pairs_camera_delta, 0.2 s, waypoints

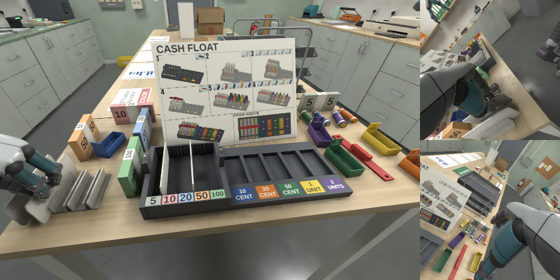R 437 -231 306, 0 78 62, -12 -62 78, 119, tips 21 -14 152, 30 130 154, 6 130 155. L -340 97 364, 3 66 75, -99 12 -6, 0, tips 21 -48 153, 30 -67 155, 6 -68 155. Base. Head -7 39. Camera 369, 0 -78 -62

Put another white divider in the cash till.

R: position x=+0 y=+0 z=+0 | L: rotation rx=-0.2 ry=+0.1 rz=-0.2 thumb thumb_x=+2 thumb_y=-13 thumb_z=-5 index index_x=-1 index_y=+9 index_z=-4 middle middle_x=+1 middle_y=+4 middle_z=-2 | base forward=+0 left=+0 turn_left=+0.0
